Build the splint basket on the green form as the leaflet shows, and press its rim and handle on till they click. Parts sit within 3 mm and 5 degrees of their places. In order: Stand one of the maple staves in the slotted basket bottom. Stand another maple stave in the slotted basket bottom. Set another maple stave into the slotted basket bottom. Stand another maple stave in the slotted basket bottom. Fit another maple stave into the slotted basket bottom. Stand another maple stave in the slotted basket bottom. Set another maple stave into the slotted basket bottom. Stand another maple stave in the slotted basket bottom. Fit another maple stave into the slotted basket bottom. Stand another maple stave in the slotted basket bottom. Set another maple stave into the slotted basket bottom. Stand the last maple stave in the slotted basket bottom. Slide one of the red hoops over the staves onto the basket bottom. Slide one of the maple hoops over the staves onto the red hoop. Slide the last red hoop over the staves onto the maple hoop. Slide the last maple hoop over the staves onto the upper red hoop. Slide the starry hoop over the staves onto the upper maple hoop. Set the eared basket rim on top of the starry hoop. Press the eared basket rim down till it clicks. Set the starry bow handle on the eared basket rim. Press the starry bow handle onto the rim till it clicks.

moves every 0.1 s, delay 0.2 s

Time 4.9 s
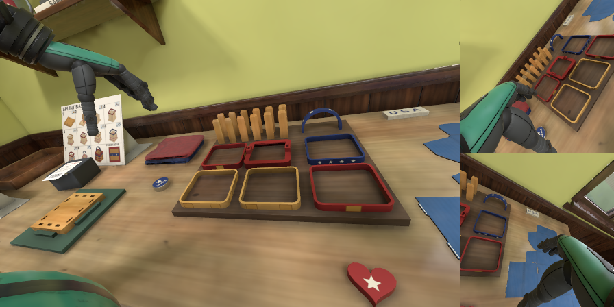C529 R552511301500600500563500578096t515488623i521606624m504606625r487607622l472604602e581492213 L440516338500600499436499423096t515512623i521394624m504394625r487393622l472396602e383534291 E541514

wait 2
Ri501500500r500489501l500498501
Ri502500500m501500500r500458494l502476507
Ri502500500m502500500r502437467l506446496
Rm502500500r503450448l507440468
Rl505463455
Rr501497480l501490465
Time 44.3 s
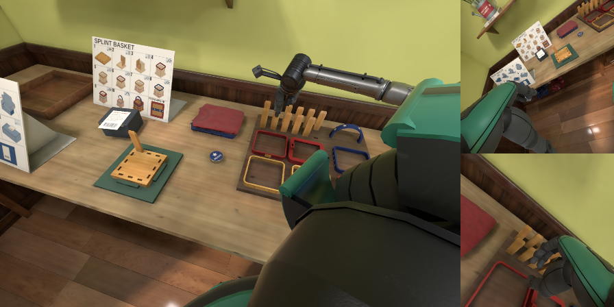C547 R546600400500600500527500596020t515529624i523564626m506564626r490540566l478539559e594541311 L355520212500600499491499400096t515512623i521394624m504394625r487393622l472396602e398523147 E456545

R554501511
R551503510e504505492
R545507509e502506495
R531514506
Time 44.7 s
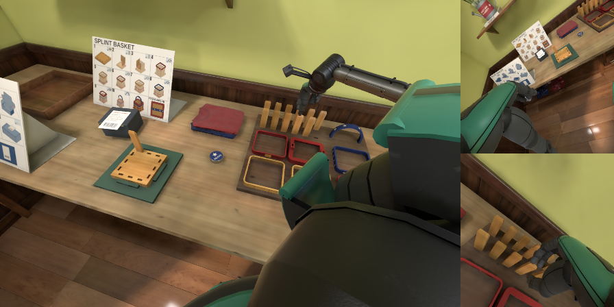C547 R569600405500600500526500596020t515529624i523564626m506564626r490540566l478539559e599542304 L355520212500600499491499400096t515512623i521394624m504394625r487393622l472396602e398523147 E456545

R517517503
R506511501
R501504501
hold
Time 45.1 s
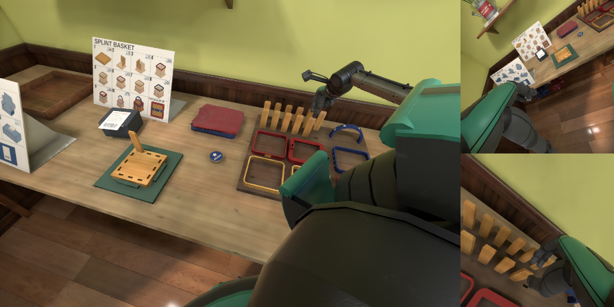C547 R582605408500600500527500596020t515529624i523564626m506564626r490540566l478539559e599544302 L355520212500600499491499400096t515512623i521394624m504394625r487393622l472396602e397524147 E456545

hold
R499507499499500500500
R499515499
R499520500
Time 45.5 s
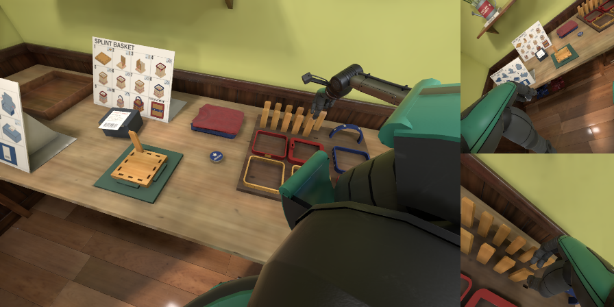C547 R583607408500600501527499596020t515529624i523564626m506564626r490540566l478539559e599544303 L355520212500600499491499400096t515512623i521394624m504394625r487393622l472396602e398524147 E456545

R499518500
R500511500
R500504499
hold
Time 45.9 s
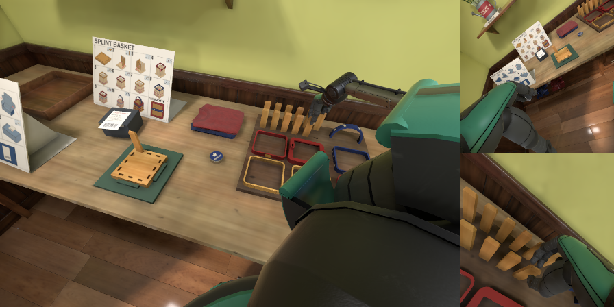C547 R582614408500600499527500596020t515529624i523564626m506564626r490540566l478539559e598543304 L355520212500600499491499400096t515512623i521394624m504394625r487393622l472396602e398524147 E456545

Rt500502500i500497500m500497500
Rt500505500i500495500m500494500
Ri500494500
Rt500504500i500494500m500494500
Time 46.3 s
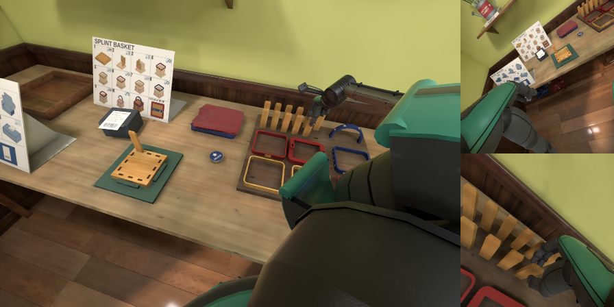C547 R582615408500600500527500596019t515529624i523564626m506564626r490540566l478539559e598543305 L355520212500600499491499400096t515512623i521394624m504394625r487393622l472396602e398524147 E456545

Rt500504500i500494500m500494500
Rt499504500i500494500m500494500
Rt499500500
Rt500507498i499497498m500497498r500500499
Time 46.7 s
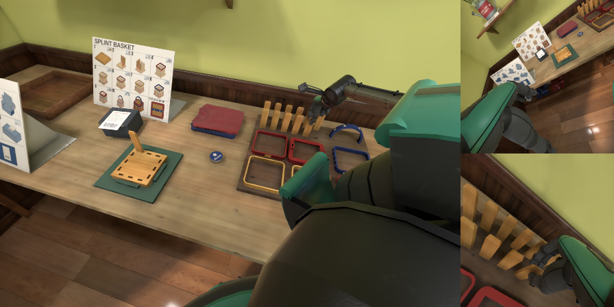C547 R582615408500600500527500596007t516535624i524556626m506556626r490540566l478539559e598543304 L355520212500600499491499400096t515512623i521394624m504394625r487393622l472396602e398524147 E456545

Rt501514495i499495497m499495496r500500497l501500497
Rt502519493i498494497m499494496
R500498500m499493496r500500497
R500490500i498491497m499491496r500500497l501500498
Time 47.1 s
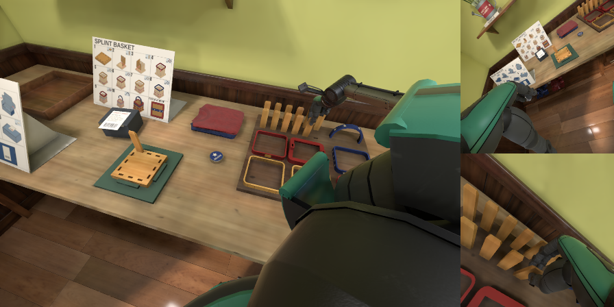C547 R582615408500600500527500596004t515535624i524554625m507554625r490540565l479539559e598543305 L355520212500600499491499400096t515512623i521394624m504394625r487393622l472396602e398524147 E456545

R499481499r500500497l501501498
R497470492r500500497l500500498e506504488
R493463484m500492496r500500497l500500498e509506480
R480469477e508504482
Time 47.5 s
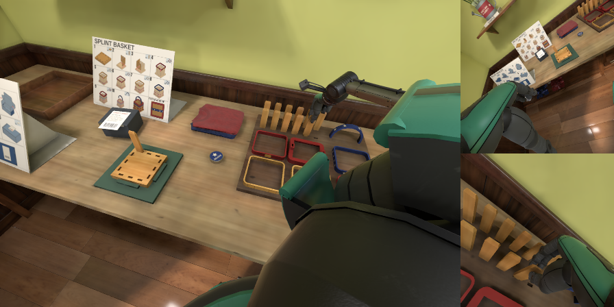C547 R582611408500600500527500596003t515536624i523555626m505554625r490540561l479540555e599543303 L355520212500600499491499400096t515512623i521394624m504394625r487393622l472396602e398524147 E456545

R464480474r500501498l500501498e505502488
R452491478
R446498483
R442501486500499500500r499501498l500501499
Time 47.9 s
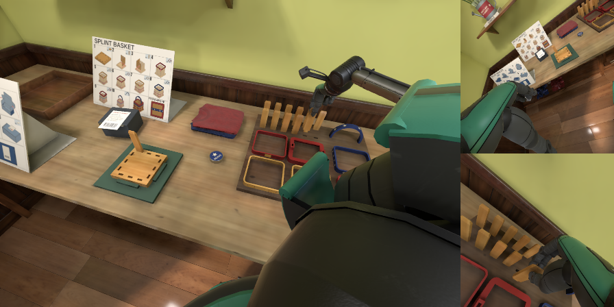C547 R574599399500600500527500596003t515536624i524554626m506554625r490540558l479540553e602545297 L355520212500600499491499400096t515512623i521394624m504394625r487393622l472396602e397523148 E456545

R443502486e490496521
R444501486e488497523
R444500486r500502499l500501499
R443499487
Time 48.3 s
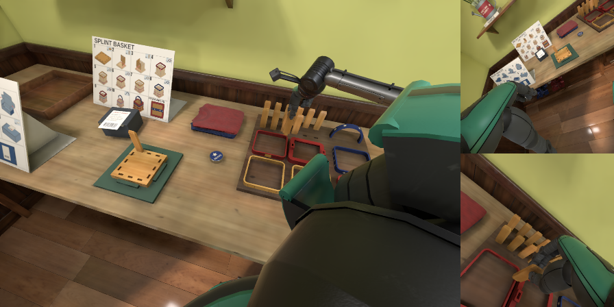C547 R551598392501600501526499597003t515536624i524554626m506554625r490541557l478541551e600543302 L355520212500600499491499400096t515512623i521394624m504394625r487393622l472396602e398523147 E456545

R444502486500500500500
R443501486
R444500486
R444500486
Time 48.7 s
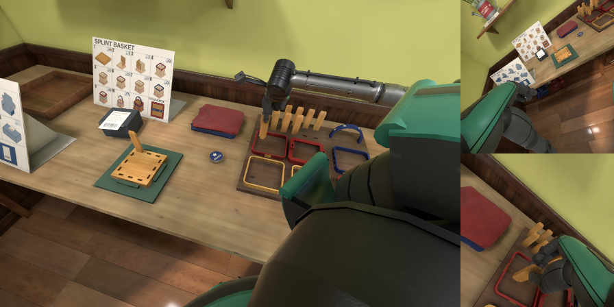C547 R528599387501600501526499597003t515536624i524554626m506554625r490543556l478542551e592539314 L355520212500600499491499400096t515512623i521394624m504394625r487393622l472396602e398524147 E456545

R444500486
R444500487
R444500486e453486527
R444500486e450487523
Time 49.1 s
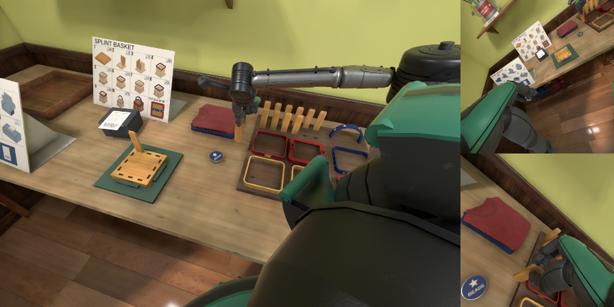C547 R504599381501600501526499596003t515536624i524554626m506554625r490543556l478542551e577532329 L355520212500600499491499400096t515512623i521394624m504394625r487393622l472396602e398524147 E456545

R444500486501500500500e448488519
R444500486e444492515
R444500486e446493510
R444500487e445498506
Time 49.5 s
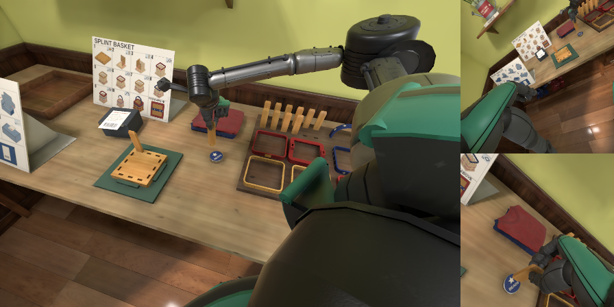C547 R481599375501600501526499596003t515536624i524554626m506554625r490543556l478542551e556527339 L355520212500600499491499400096t515512623i521394624m504394625r487393622l472396602e398523147 E456545

R444499487e444497501
R445501486
R443497486501499501500
R446503488
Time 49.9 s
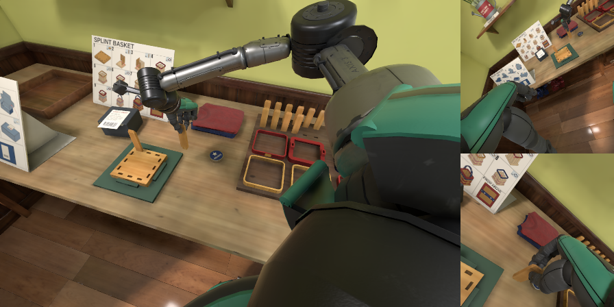C547 R458600369501600501526499596003t515536624i524554626m506554625r490543556l478542551e532525341 L355520212500600499491499400096t515512623i521394624m504394625r487393622l472396602e398523147 E456545

R449503492
R459506503
R471509513e471508488
R483512518
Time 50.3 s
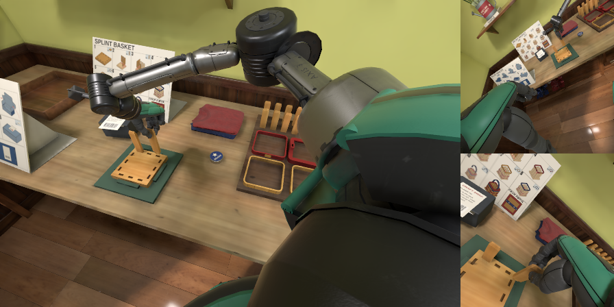C547 R435601364501600501526498597003t515536624i524554626m506554625r490543556l478542551e510528338 L355520212500600499491499400096t515512623i521394624m504394625r487393622l472396602e398524147 E456545

R492513517
R498510511
R500503505
hold
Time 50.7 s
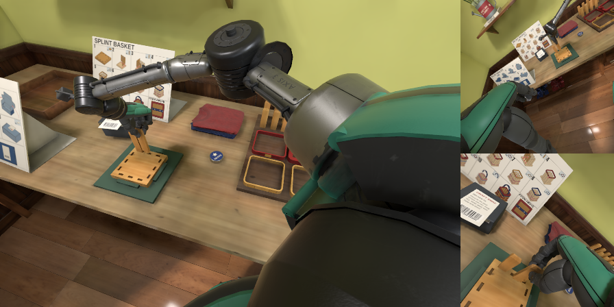C547 R425605369501600501526499597003t515536624i524554626m506554625r490543556l478542551e500532333 L355520212500600499491499400096t515512623i521394624m504394625r487393622l472396602e398523147 E456545

hold
hold
hold
R500501500501500500500
R501504501
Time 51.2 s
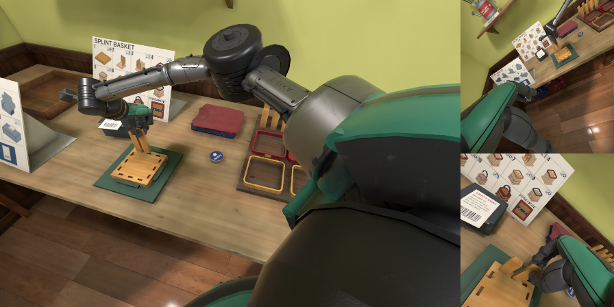C547 R425606371500600502526498597003t515536624i524554626m506554625r490543556l478542551e500533333 L355520212500600499491499400096t515512623i521394624m504394625r487393622l472396602e398523147 E456545

R501506500501499501500
R501505501
R500505501
R500505500
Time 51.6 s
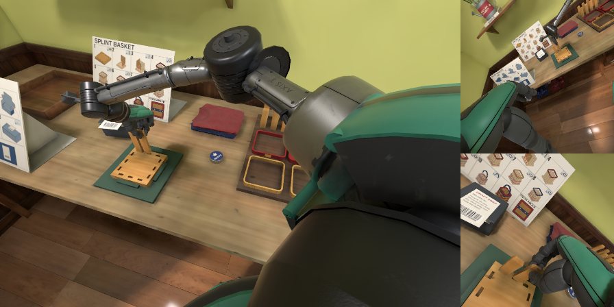C547 R425608371500600503525497597003t515536624i524554626m506554625r490543556l478542551e500534333 L355520212500600499491499400096t515512623i521394624m504394625r487393622l472396602e398523147 E456545

R500506499
R500506500
R500506500
R500504500
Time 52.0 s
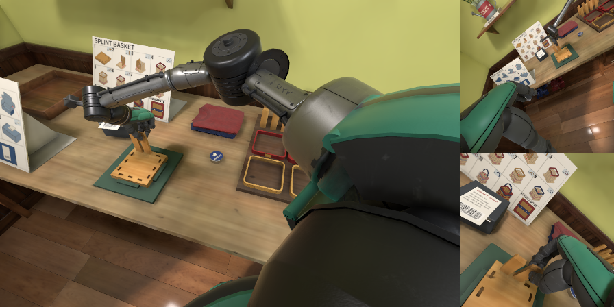C547 R425610371500600503525497597003t515536624i524554626m506554625r490543556l478542551e500535333 L355520212500600499491499400096t515512623i521394624m504394625r487393622l472396602e398523147 E456545

hold
Ri498490496
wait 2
Rt501508497i499495498m500496498
Rt500501500i499500500m500499500
Rt500499500i500501500m500501500
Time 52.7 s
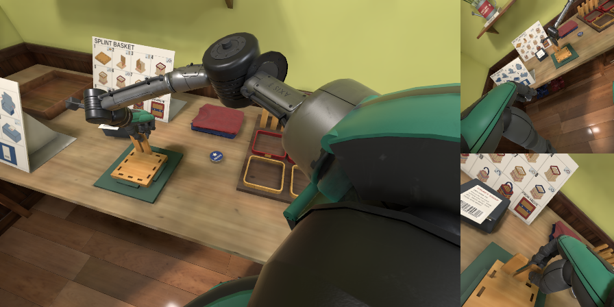C547 R425612371500600503525497597003t515536624i524554626m506554625r490543556l478542551e500536333 L355520212500600499491499400096t515512623i521394624m504394625r487393622l472396602e398523147 E456545

Rt500499500i500502500m500502500
Rt500499500i500502500m500503500
Rt500498500i500503500m500503500
Rt500496500i500506500m500506500r500498504l500498503
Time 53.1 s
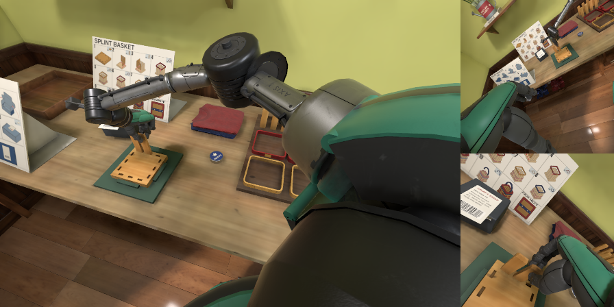C547 R425612371500600503525497597007t515534624i524556626m506555626r490543556l478542551e500536333 L355520212500600499491499400096t515512623i521394624m504394625r487393622l472396602e398523147 E456545

Rt500497500r500499504l500499503
Rt500499500r500498507l501498506
Rl501499503
R500493500t500499500i500502500m500502500r500500503l500500502
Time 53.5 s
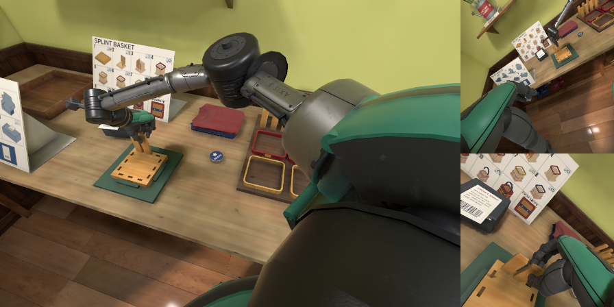C547 R425612371500600503525497597015t515531624i524561626m506561626r490542559l478541553e500536333 L355520212500600499491499400096t515512623i521394624m504394625r487393622l472396602e398523147 E456545

R500482500r500500502l500500502
R507471502r500500502
R520467505t500499500r500500502e523478511
R535473509r500500502l500500501e535479515
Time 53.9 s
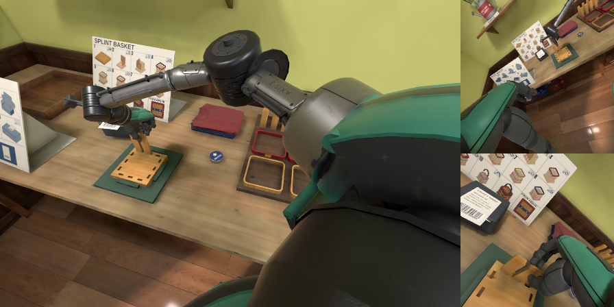C547 R425609371499600503525497597018t515530624i524564626m506564626r490541563l478540557e500534333 L355520212500600499491499400096t515512623i521394624m504394625r487393622l472396602e398523147 E456545

R547487513e545485515
R554498515l501500501
R555500515499501499500
R556503514499501499500
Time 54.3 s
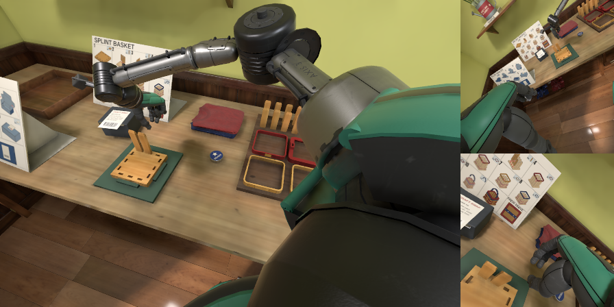C547 R438598375499600503525497597019t515530624i524564626m506564626r490541566l478540558e514527339 L355520212500600499491499400096t515512623i521394624m504394625r487393622l472396602e398523147 E456545

R555500515l500499501
R555501515e550499499
R555501515e549498495
R555501514499500500500
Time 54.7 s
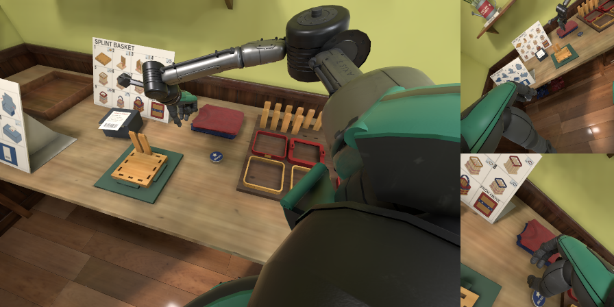C547 R461599381500600503526497597019t515529624i524564626m506564626r490541566l479539559e536527342 L355520212500600499491499400096t515512623i521394624m504394625r487393622l472396602e398524147 E456545

R555500515
R555501515
R555501515499501499500
R554501514
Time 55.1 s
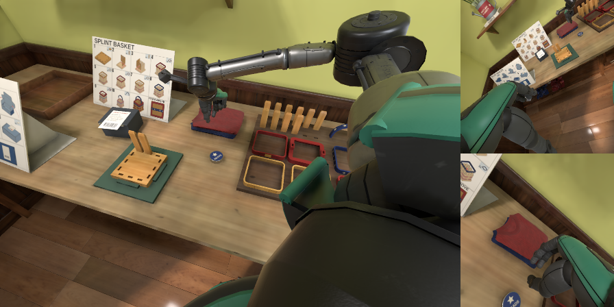C547 R484599387499600502525498597020t515529624i524564626m506564626r490541566l479539560e558527338 L355520212500600499491499400096t515512623i521394624m504394625r487393622l472396602e398523147 E456545

R554501515
R555501515
R555501515
R555501514
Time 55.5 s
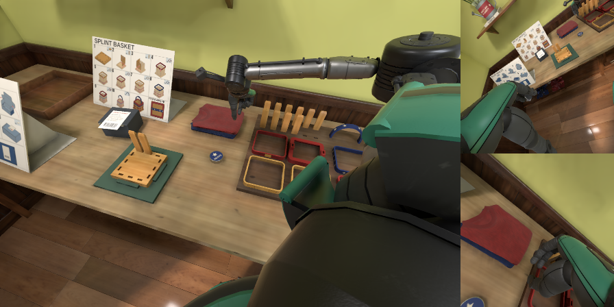C547 R507599393500600501526499597020t515529624i524564626m506564626r490541566l479539560e575532330 L355520212500600499491499400096t515512623i521394624m504394625r487393622l472396602e398523147 E456545

R555501514
R555501515499500500500e522511475
R555500515e518513478
R554501515
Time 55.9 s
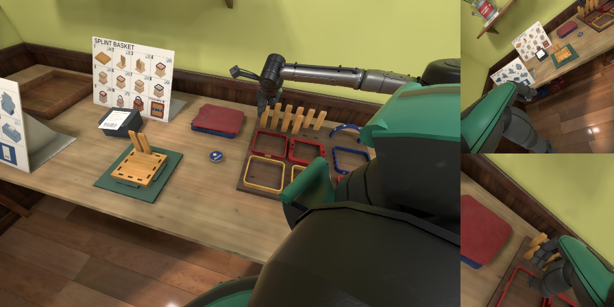C547 R530600400500600501526499597020t515529624i524564626m506564626r490541566l479539560e588536319 L355520212500600499491499400096t515512623i521394624m504394625r487393622l472396602e398523147 E456545

R555502514500501500500
R554502514
R552504514
R541509511500500499500
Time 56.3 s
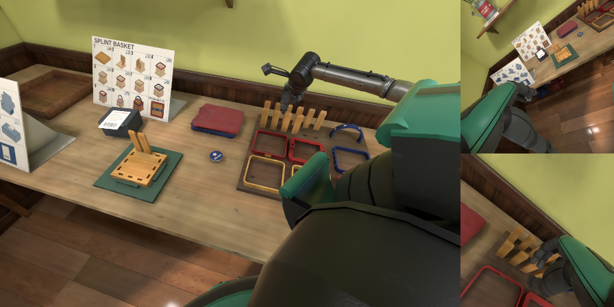C547 R553600406499600500526500596020t515529624i524564626m506564626r490541566l479539560e594540311 L355520212500600499491499400096t515512623i521394624m504394625r487393622l472396602e398523147 E456545

R526516507e500503499
R512516503
R504508501
R500502500
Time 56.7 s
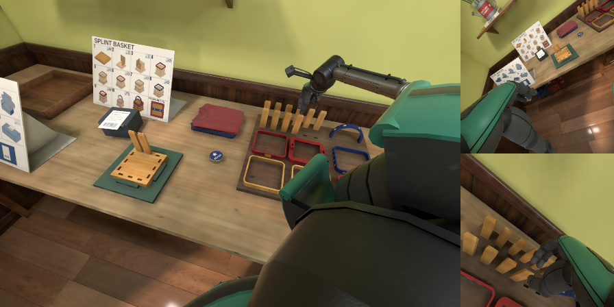C547 R570604411500600500526500596020t515529624i524564626m506564626r490541566l479539560e596541309 L355520212500600499491499400096t515512623i521394624m504394625r487393622l472396602e397523147 E456545

hold
hold
hold
R500508500
R500515500
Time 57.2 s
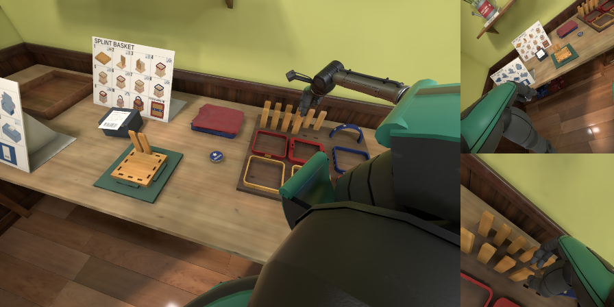C547 R571607411500600500527500596020t515529624i524564626m506564626r490541566l479539560e596541309 L355520212500600499491499400096t515512623i521394624m504394625r487393622l472396602e398523147 E456545

R500519499
R500517499
R500511499
R500504500
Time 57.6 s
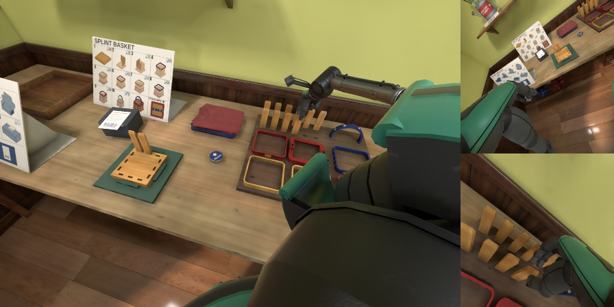C547 R571612411500600500527500596020t515529624i524564626m506564626r490541566l479539560e595541310 L355520212500600499491499400096t515512623i521394624m504394625r487393622l472396602e398523147 E456545

hold
Rt500502500i500496500m500497500
Rt500504500i500494500m500494500
Ri500494500
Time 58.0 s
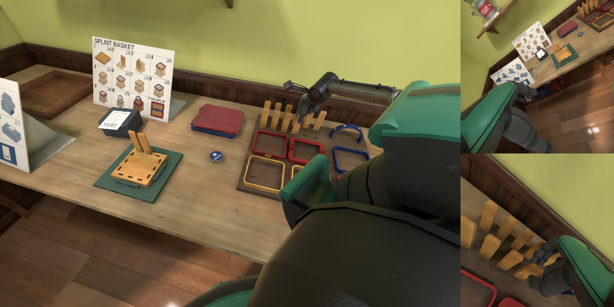C547 R571615411500600500527500596020t515529624i524564626m506564626r490541566l479539560e595540311 L355520212500600499491499400096t515512623i521394624m504394625r487393622l472396602e398523147 E456545

Rt500504500i500493499m500494499
Rt500504500i500494499m500494499
Rt500504500i500494500m500495500
Rt499500500i500499500m500501500
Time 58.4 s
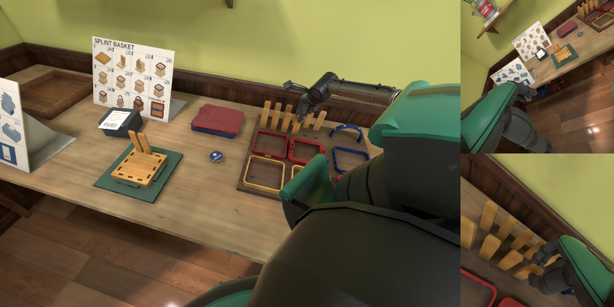C547 R571615411500600500527500596009t515533624i524557626m506558625r490541566l479539560e595540311 L355520212500600499491499400096t515512623i521394624m504394625r487393622l472396602e398523147 E456545

Rt501507498i499498499m500498499r500500499l500500499
R500500500t501514495i498496497m499495497r500500497l501500497
Rt502518494i498493497m499492496
R500498500t502516494i498492497r500500497l501501497
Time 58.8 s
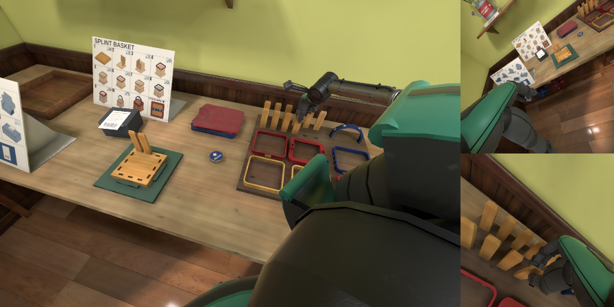C547 R571615411500600500527500596006t515534625i524554626m506556625r490541566l479539560e595540311 L355520212500600499491499400096t515512623i521394624m504394625r487393622l472396602e398523147 E456545

R500491500i499491497r500500497l501500497
R499482499m500492496r500500497l500500498
R498470493r500500497l500500498
R494464485e510507483
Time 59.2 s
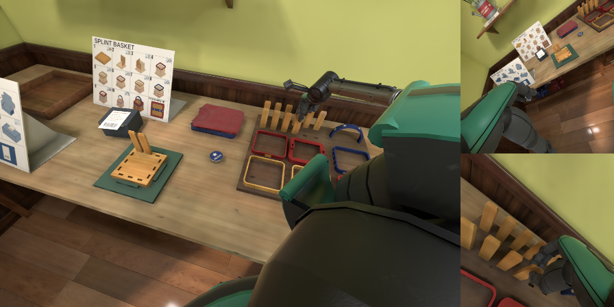C547 R571613411500600500526500596003t515537624i523555625m506555625r490541562l479539556e595540310 L355520212500600499491499400096t515512623i521394624m504394625r487393622l472396602e398523147 E456545

R482469476r500501497l500501498e510509481
R468480472
R456490475
R449498479r499501498l500501499
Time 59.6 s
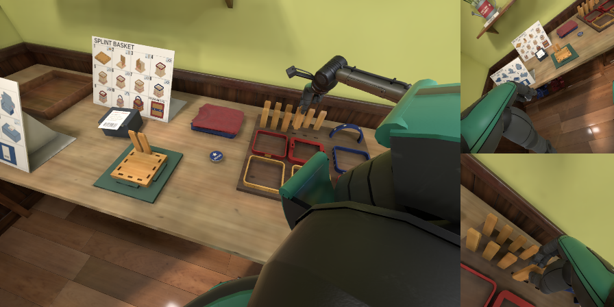C547 R568601405500600501527499596003t515536624i524554625m507555625r490541559l479540553e598543304 L355520212500600499491499400096t515512623i521394624m504394625r487393622l472396602e398523147 E456545

R446501482
R446501483
R446501483500499501500r500501499l500501499e485496522
R446501482
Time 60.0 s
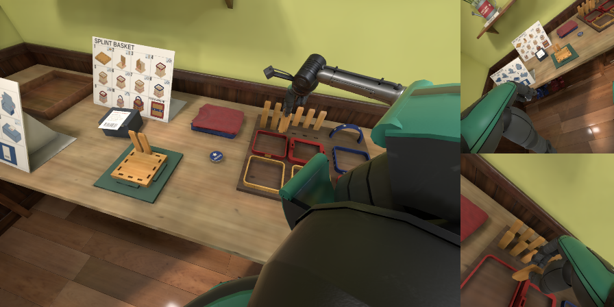C547 R548598396501600501527499596003t515536624i524554625m507555625r490542557l478541552e597541306 L355520212500600499491499400096t515512623i521394624m504394625r487393622l472396602e398523147 E456545

R446500483
R447501482500500500500
R447500483
R446500483
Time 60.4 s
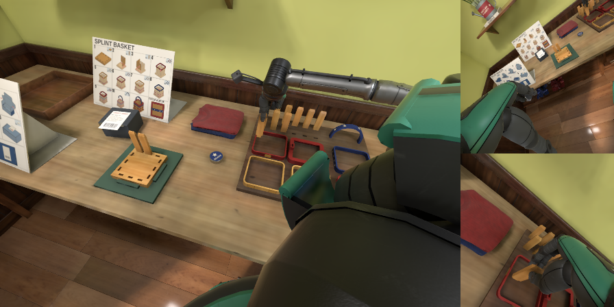C547 R525599389500600501526499597003t515536624i524554625m507555625r490543556l478542551e590538316 L355520212500600499491499400096t515512623i521394624m504394625r487393622l472396602e397524147 E456545

R446500483
R447500482
R447500482
R447500483501500500500e452489522
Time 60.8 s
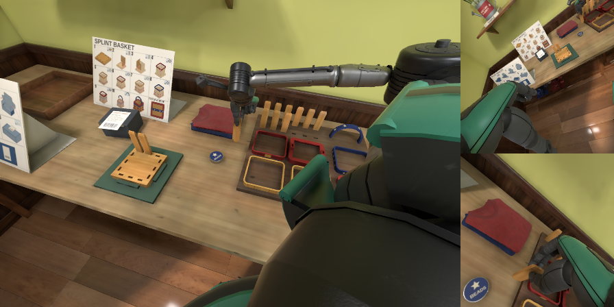C547 R503599381500600501526499597003t515536624i524554625m507555625r490543556l478542551e576532329 L355520212500600499491499400096t515512623i521394624m504394625r487393622l472396602e398524147 E456545

R447500483e448488519
R447500483500499500500
R447500483
R447499483t502515495i497491496
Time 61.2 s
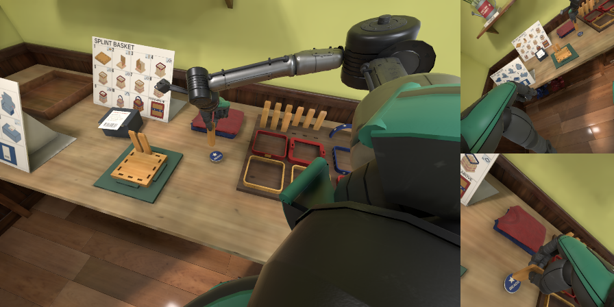C547 R481599374500600502526498596003t515536624i524554625m507555625r490543556l478542551e556527338 L355519212500600499491499400096t515512623i521394624m504394625r487393622l472396602e398523147 E456545

R447500482
R447500483501500501500e446499498
R448501485e447499494
R452503490
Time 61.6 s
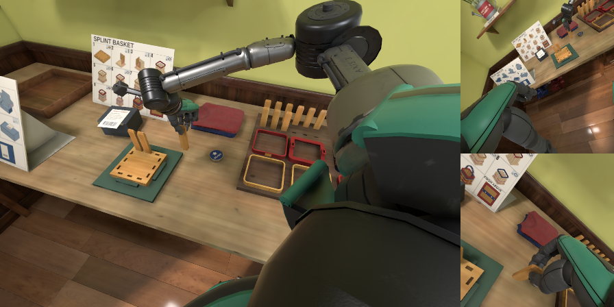C547 R459599366501600501525498597003t515536624i523554625m507555625r490543556l478542551e534525341 L355519212500600499491499400096t515512623i521394624m504394625r487393622l472396602e398523147 E456545

R462508501
R473509513
R484512518
R492513516
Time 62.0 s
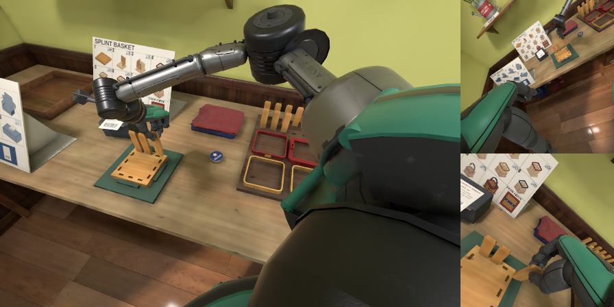C547 R439601363500600502526498597003t515536624i523554625m506554625r490543556l478542551e514528339 L355520212500600499491499400096t515512623i521394624m504394625r487393622l472396602e398524148 E456545

R498509509
R500503503
hold
hold
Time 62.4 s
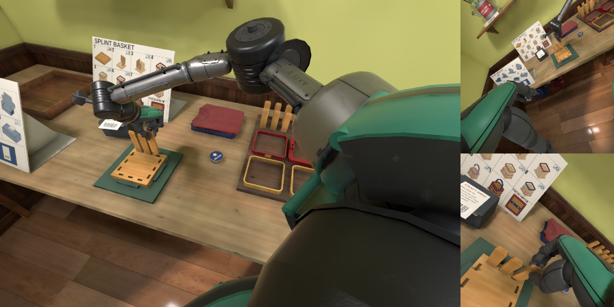C547 R434606368500600502526498597003t515536624i523554625m506554625r490543556l478542551e509531337 L355520212500600499491499400096t515512623i521394624m504394625r487393622l472396602e398524147 E456545

hold
hold
R501501501500501499500
R501503501500502499500
R500505500499503499500
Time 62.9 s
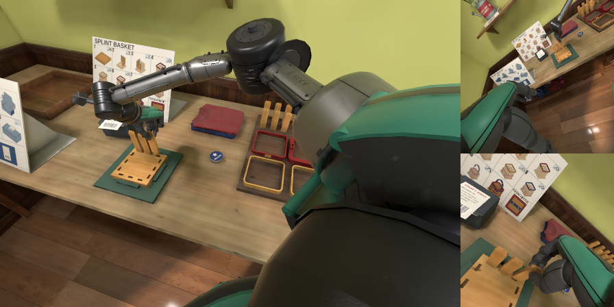C547 R434606368500600502526498597003t515536624i523554625m506554625r490543556l478542551e509531337 L355520212500600499491499400096t515512623i521394624m504394625r487393622l472396602e398524147 E456545

R500506500
R500506500
R500506500
R500506500
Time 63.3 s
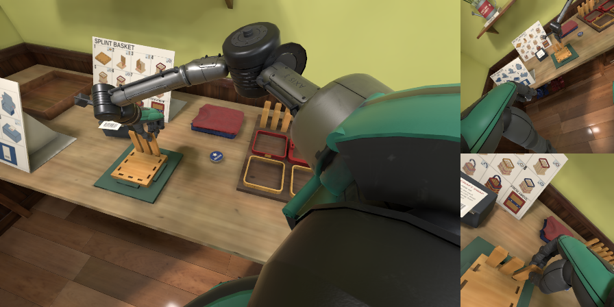C547 R434609369501600501529498596003t515536624i523554625m506554625r490543556l478542551e508533337 L355520212500600499491499400096t515512623i521394624m504394625r487393622l472396602e398524147 E456545

R500505500
R500505500500501500500
R500504500
hold
